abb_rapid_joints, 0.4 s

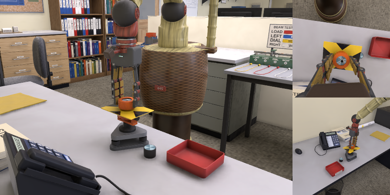R joints -6 31 26 83 0 40 -166, 657 63 162, -1 0 -100, 14 99 -1, 56. Torso joints 264. Camera 1400 479 441, -86 -40 -30, -42 91 0
MoveAbsJ [-5.7,31.5,25.6,82.7,-0.2,40.3,-166.4], vmax, fine, tool0;
g_MoveTo 55.9;
Set_torso [263.7];

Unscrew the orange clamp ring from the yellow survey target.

MoveAbsJ [-5.6,31.6,25.6,82.6,-0.3,40.4,-167.1], vmax, fine, tool0;
g_MoveTo 70.9;
